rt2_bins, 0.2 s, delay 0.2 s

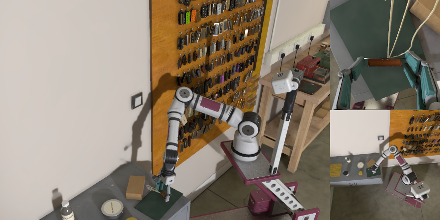R 671 91 43, 17 5 -98, 27 -96 0, 78. Camera 990 1332 1381, -21 -82 -53, -97 25 1

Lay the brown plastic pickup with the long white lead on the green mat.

0 128 128 122 128 128 128 109
